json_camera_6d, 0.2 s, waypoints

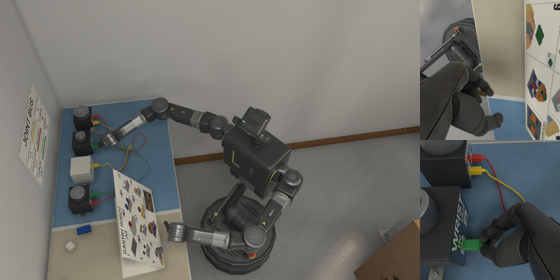R -621 31 1986, -59 56 58, 13 -64 75, 0, tips 14 38 125, 25 52 126, 8 51 126, -10 41 60, -22 40 55. L -186 391 1590, -52 -27 81, -51 -66 -55, 18, tips 15 -24 125, 16 -70 126, 6 -44 74, -10 -40 66, -21 -39 60. Base. Camera 1652, 3 -61 -79
{"right": {"position": [-0.621, 0.031, 1.986], "rotation": [-0.796, -0.522, -0.307, 0.132, -0.645, 0.753], "gripper": 0.000, "thumb": [0.014, 0.038, 0.125], "index": [0.025, 0.052, 0.126], "middle": [0.008, 0.051, 0.126], "ring": [-0.010, 0.041, 0.060], "little": [-0.022, 0.040, 0.055]}, "left": {"position": [-0.186, 0.391, 1.590], "rotation": [-0.687, 0.698, -0.202, -0.512, -0.662, -0.547], "gripper": 0.018, "thumb": [0.015, -0.024, 0.125], "index": [0.016, -0.070, 0.126], "middle": [0.006, -0.044, 0.074], "ring": [-0.010, -0.040, 0.066], "little": [-0.021, -0.039, 0.060]}, "base": [0.000, 0.000, 0.000]}

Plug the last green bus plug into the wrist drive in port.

{"right": {"position": [-0.621, 0.032, 1.985], "rotation": [-0.799, -0.512, -0.314, 0.116, -0.644, 0.756], "gripper": 0.000, "thumb": [0.017, 0.063, 0.114], "index": [0.020, 0.038, 0.120], "middle": [0.005, 0.039, 0.119], "ring": [-0.011, 0.041, 0.060], "little": [-0.022, 0.040, 0.054]}, "left": {"position": [-0.186, 0.391, 1.590], "rotation": [-0.687, 0.698, -0.202, -0.511, -0.662, -0.548], "gripper": 0.018, "thumb": [0.015, -0.024, 0.125], "index": [0.015, -0.070, 0.126], "middle": [0.006, -0.044, 0.074], "ring": [-0.010, -0.040, 0.065], "little": [-0.021, -0.039, 0.060]}, "base": [0.000, 0.000, 0.000]}
